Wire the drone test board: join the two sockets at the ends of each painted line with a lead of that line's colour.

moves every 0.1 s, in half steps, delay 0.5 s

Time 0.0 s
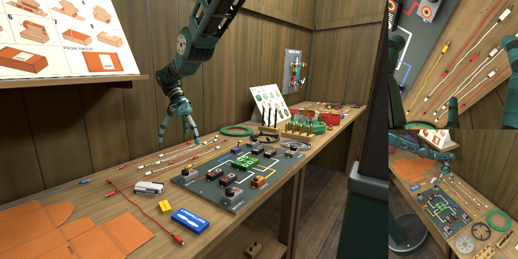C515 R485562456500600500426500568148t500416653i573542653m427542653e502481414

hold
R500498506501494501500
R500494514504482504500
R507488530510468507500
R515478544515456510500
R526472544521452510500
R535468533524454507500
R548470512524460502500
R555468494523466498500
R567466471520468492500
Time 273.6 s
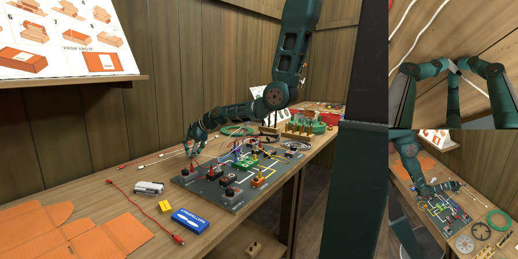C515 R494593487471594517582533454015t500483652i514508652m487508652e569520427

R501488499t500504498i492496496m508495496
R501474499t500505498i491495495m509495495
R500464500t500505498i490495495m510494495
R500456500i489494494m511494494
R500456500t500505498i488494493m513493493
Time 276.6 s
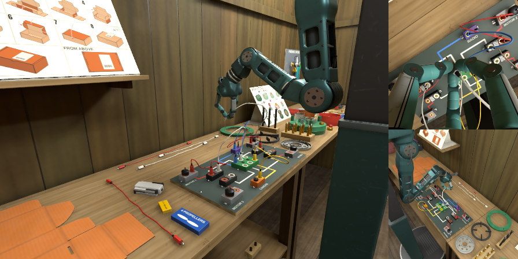C515 R537544471503596527596505473007t500491649i511506651m489506651e589519404

R501556501476490473500t500519487i464484469m536483468
R497558503475492474500t500520487i464484468m537483467
R496566502476494478500i463483467m537483466
R499578501482496484500t500521486i462483465m538482464
R500578500490496491500i462483465m538482464
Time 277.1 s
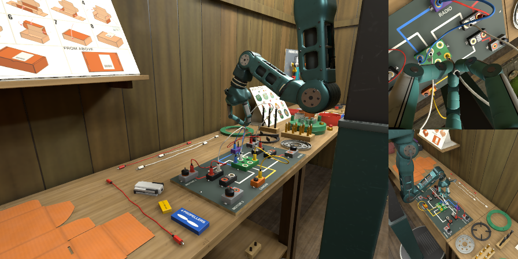C515 R551553465530595513594473477006t500491649i511506650m489506651e587519406

R501568499i462483465m538482464
R500544500500500500500i462483465m538482464
R500520500t500520487i462483465m539482464
Ri462483465m539482464
Ri462483465m539482463
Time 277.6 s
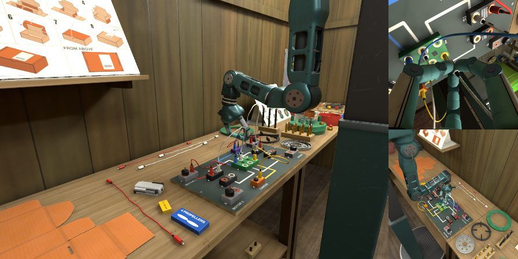C515 R551570465549587497587451490006t500491649i510506650m489506650e580521415

R500500500i462483464m539482463
Ri461483464m539482463
R500502500i461483464m539482463
R499506499i461483465m539482463
R499508499t500519488i461483465m539482463
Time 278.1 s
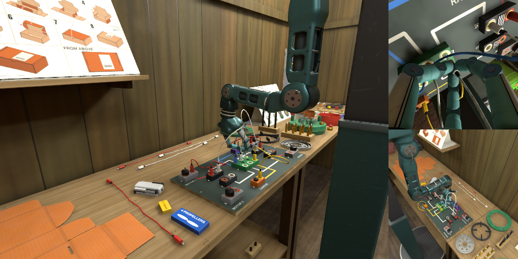C515 R551579465551586496586449492006t500491649i510506650m490506650e580521416

R500508500i461483464m539482462
R500508500i461483464m539482462
R500508500i461483464m539482462
Rt500525482i465480468m535480468
hold
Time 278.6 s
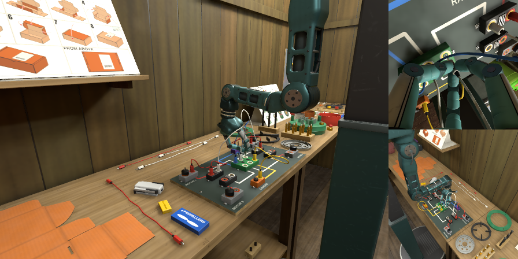C515 R551580465551586496586449492006t500491649i510506650m490506650e580521416

hold
R501506501
R501510501
R501512501
R503514500
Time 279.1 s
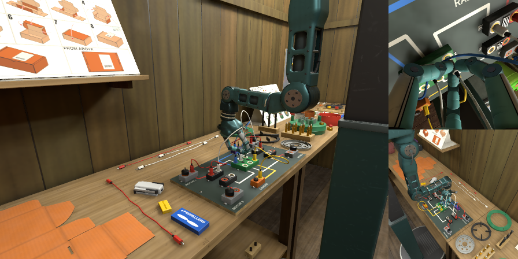C515 R551582465551586496586449492006t500491649i510506650m490506650e580521416

R501516501
R503516500
R503518500
R506522500
R507524498
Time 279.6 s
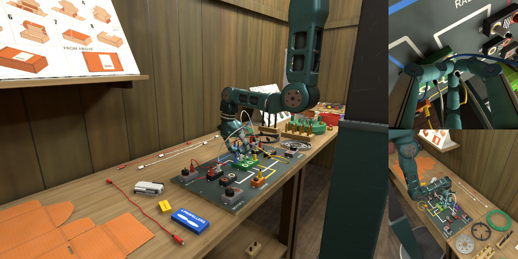C515 R551583465551586496586449492005t500492649i511506650m489506650e580521416

R508522500
R508520500
R508520500
hold
hold
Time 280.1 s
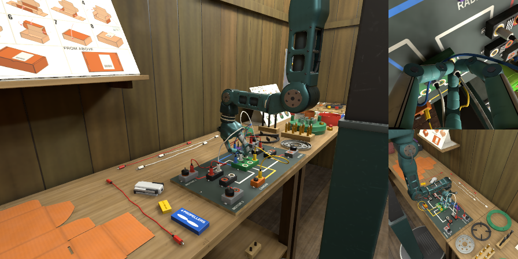C515 R551585465551586496586449491005t500492648i511506650m489506650e580521416

R503510500t500522485
R500504500
R500500500
R500498500t500522485i465480469
Rt500515491i473484479m528484478
Rt500501500i490494494m510494494
Rt500490504i504502501m496502501
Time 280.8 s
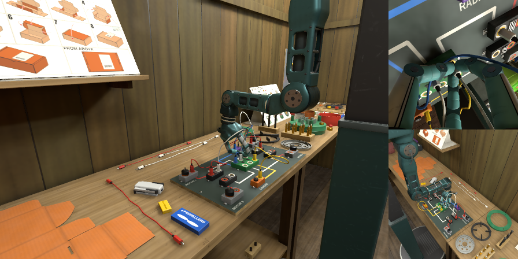C515 R551585465550586496586449491005t500493647i511506650m489506650e580521416

Rt500489505i506503502m494503502
Rt500488504i506503502m495503502
hold
Rt500491503i501501500m499501500
R499500501t500491504
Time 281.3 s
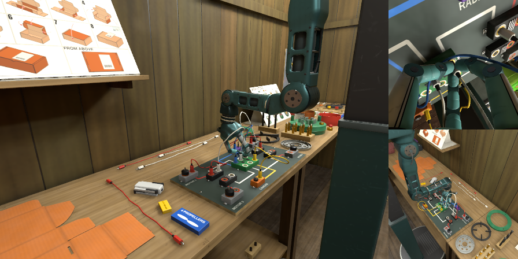C515 R551585465551586496586449492006t500492648i511506651m489506651e580521416

R499498501t500490504
R499494501t500490504i499500500
R500490500t500490503
R500488500t500492503
R500490500
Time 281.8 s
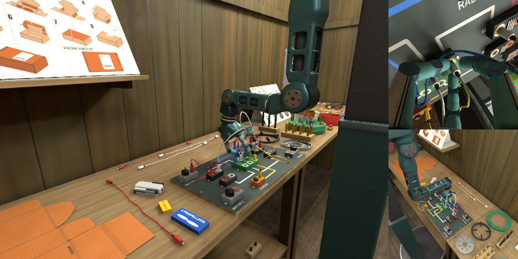C515 R551585465551586496586449492020t500485651i517510653m483510653e580521416

Rt500500501
Rt500505498
Rt500507498
Rt500505498
hold
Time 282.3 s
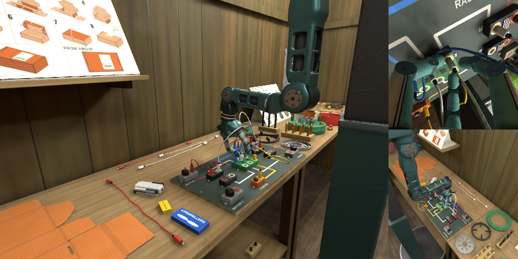C515 R551582465551586496586449492026t500475655i516509652m483510653e580521416

hold
hold
R500482500
R500460500
R500440500
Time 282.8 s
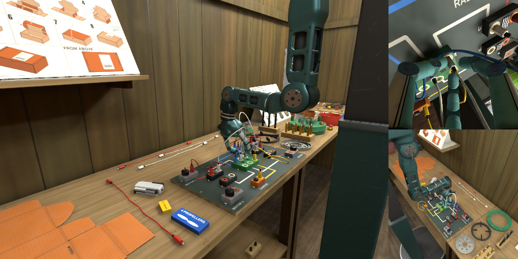C515 R551582465551586496586449492022t500481653i516509652m483510653e580521416

R501434499501500499500t500502500i499499500m502499500
R500432500507498504500t500504498i496498498m504497498
R501428499516496512500t500501500i499499500m502499500
R503406497528496520500
R503384497536492525500
R500398497537474515500
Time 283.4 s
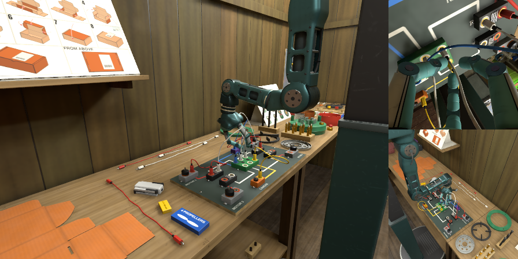C515 R551573465550586496586449492022t500481653i516509652m483510653e580521416

R497428500534458499500
R495460506528450482500
R492476509524448474500
R489484512521448471500
R489482515519446471500
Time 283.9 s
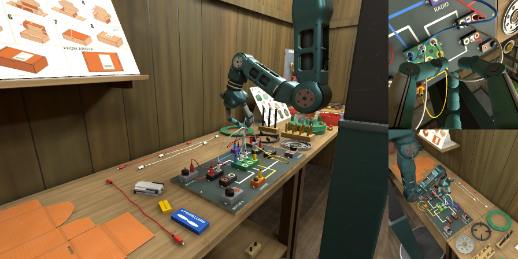C515 R551549465536591518593466487018t500483653i515509652m485508652e585520410

R487482520517446472500
R483482525516444474500
R477488531514444473500
R476492532514446473500
R474498534517448470500
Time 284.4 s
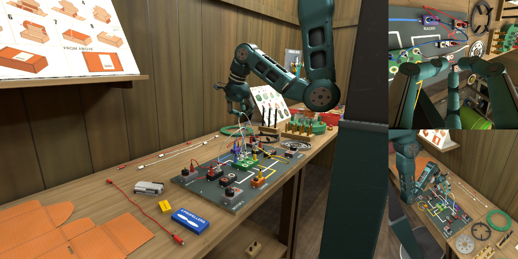C515 R549540468534577554584449519018t500483653i515509652m485508653e592519408

R476502532519448468500
R476504532520450464500
R477504533520450464500
R476504535518450462500
R476506535517452461500
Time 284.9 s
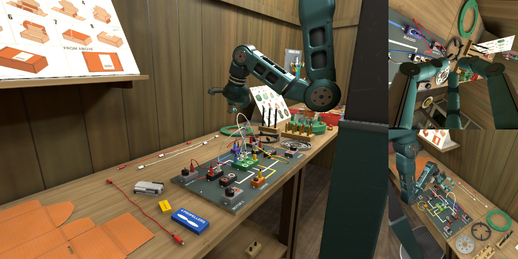C515 R544536476518561577553428544018t500483653i515509652m485508653e593519410

R473506538517454458500
R472506539515456457500
R470506541512456454500
R470506541509458452500
R469506542507460452500
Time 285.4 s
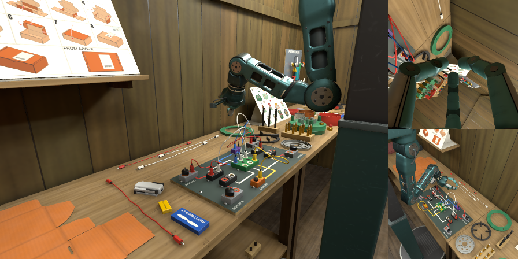C515 R537537485497544590506410544018t500483653i515509652m485508653e593519410

R469508542504460452500
R471508544502460450500
R471506544501460449500
R468504544498462446500
R469504542495464446500
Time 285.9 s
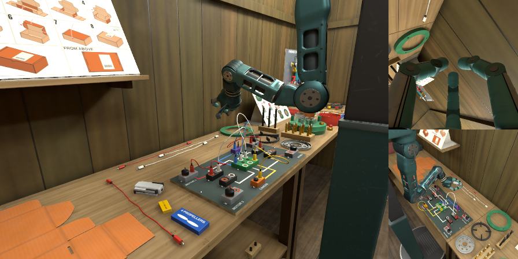C515 R529538495478539590456414526018t500482653i515509652m485508653e587520412

R468506541492464447500
R468506541489466447500
R470504541487468447500
R472502539484470447500
R472502537481472447500
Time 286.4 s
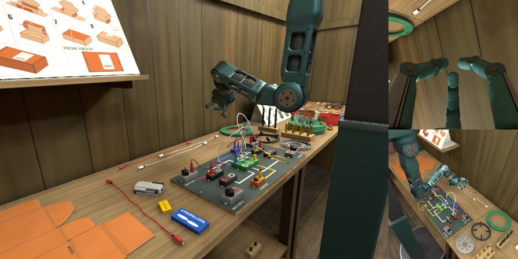C515 R521540507468551580418443504018t500482653i515509652m485508653e575521420

R472502534477474446500
R473504532472478447500
R476502529470480447500
R480502528465480449500
R480502525464480450500
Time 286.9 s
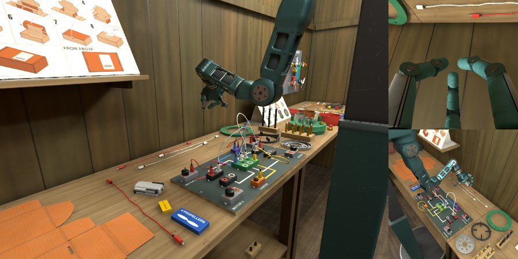C515 R514542517476573564403486481018t500482653i515509652m485508653e560518434

R480502525466476455500
R480502525469470460500
R484504520476468470500
R488504516485472481500
R495502509494484492500
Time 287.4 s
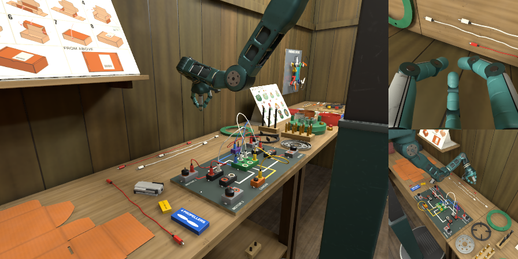C515 R508543524505592540411522461018t500482653i515509652m485508653e541506450

R499500501499494499500
R500500500
hold
hold
hold
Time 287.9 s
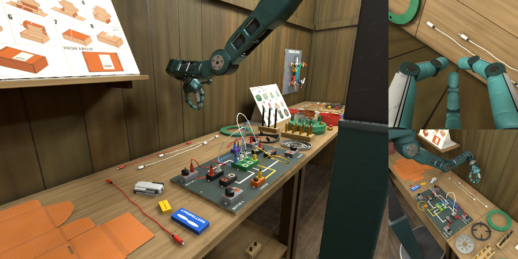C515 R505544529524594523431534435018t500482653i515509652m485508653e529492460

R500506500e500508500
R501518499e500518500
R501532499e500530500
R500546500e499536501
R499550501e499540501
R499548501e499542501
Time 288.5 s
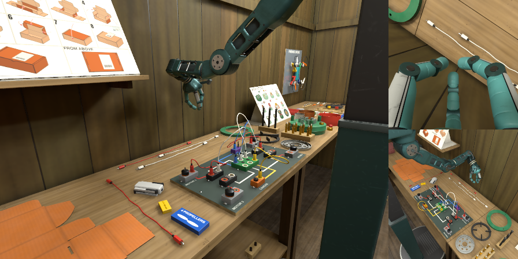C515 R505544529524594524432533435018t500482653i515509652m485508653e529492460

R500544500e500542500
R500538500e500542500
R500540500e500542500
R500542500e500542500
R500540500e500542500
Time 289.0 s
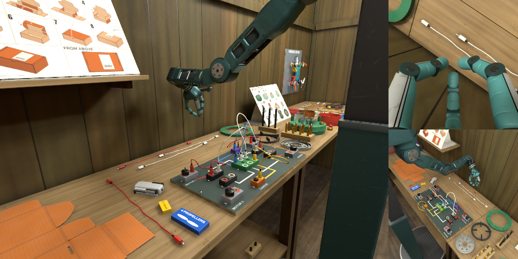C515 R505554529524594524432533435018t500482653i515509652m485508653e529500461

R500540500e500542500
R500540500e500542500
R500542500e500542500
R500540500e500542500
R500540500e500542500
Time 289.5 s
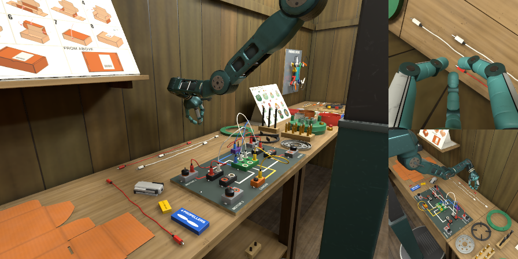C515 R505565529524594524432533435018t500482653i515509652m485508653e529510461

R500540500e500542500
R500534500e500542500
R500522500e500536500
hold
hold
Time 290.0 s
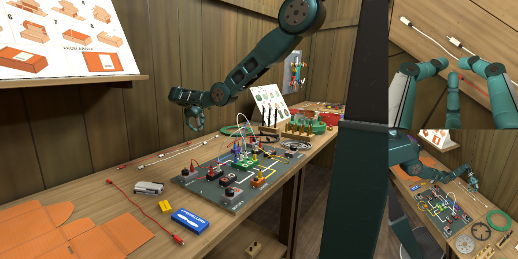C515 R505575529524594524432533435018t500482653i515509652m485508653e529521461

hold
hold
hold
R523536502499502499500
R543564504
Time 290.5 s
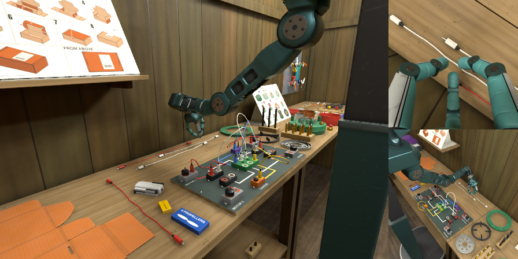C515 R505581529524594524432533435018t500482653i515509652m485508653e529530461

R540564504
R517538505
R503522503
R499514501
R503508503
R507508507
